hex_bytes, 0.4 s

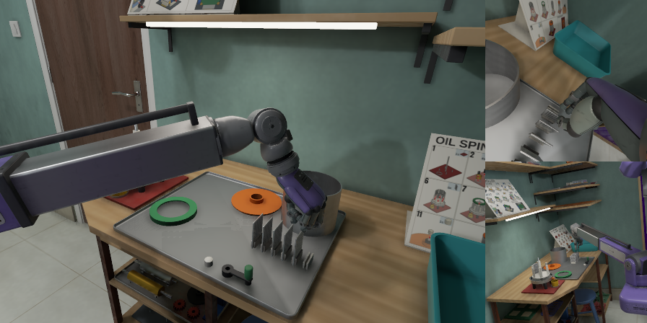R 138 367 536, -7 98 19, 85 16 -50, 12, tips 14 34 122, 21 60 122, 4 60 123, -9 31 78, -18 32 70. Base. Camera 484, 1 39 92, 100 -3 0

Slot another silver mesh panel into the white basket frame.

8048218727F380F7DFDF5800800800800800800800800800800800800800800800800800800
